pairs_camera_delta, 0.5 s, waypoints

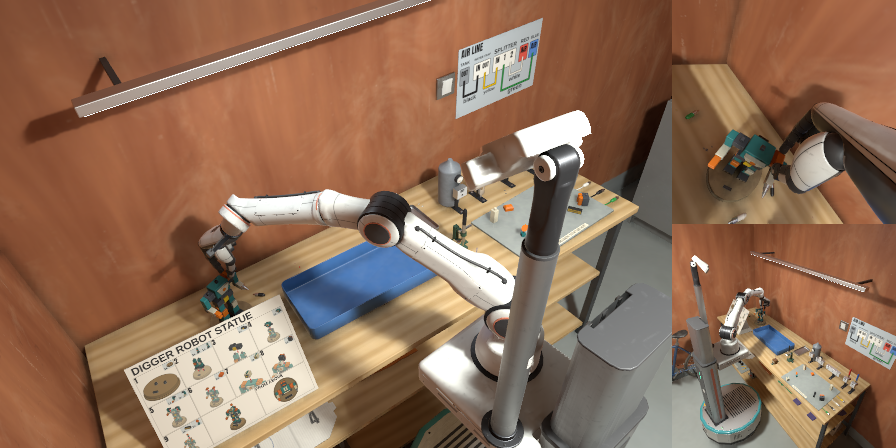R -337 143 1498, 14 76 63, -81 -28 52, 9, tips 22 47 176, 21 91 178, 9 64 89, -14 61 80, -31 60 72. Base. Camera 1251, -12 -75 -65

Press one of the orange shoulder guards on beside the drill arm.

position x=+0 y=+0 z=+0 rotation rx=+0.1 ry=-0.3 rz=+0.4 grip=-8 thumb thumb_x=-1 thumb_y=+6 thumb_z=-1 index index_x=+1 index_y=-10 index_z=-2 middle middle_x=+0 middle_y=-1 middle_z=+5 ring ring_x=+0 ring_y=-2 ring_z=+4 little little_x=+1 little_y=-2 little_z=+4
